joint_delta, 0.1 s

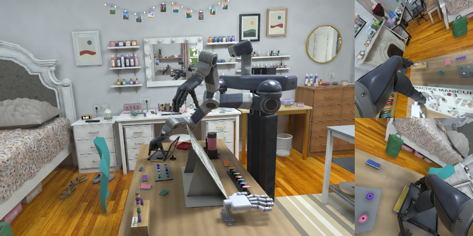R joints 49 47 -76 93 10 -94 75, 530 -289 44, 0 0 -100, 68 -73 0, 68, tips 17 -12 123, 15 100 126, 6 44 74, -10 41 66, -21 39 59. L joints -36 98 46 77 -63 -105 -30, 569 167 417, 0 0 -100, -100 0 0, 96, tips 15 12 123, 21 -106 124, 4 -106 125, -13 -107 122, -28 -104 102. Torso joints 537. Base. Camera 1115 1052 595, -48 -85 -21, -87 50 -5

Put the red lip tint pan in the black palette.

R492498500493496502507501t503500501i500504499m500500500r500500500l501500499 B500500500
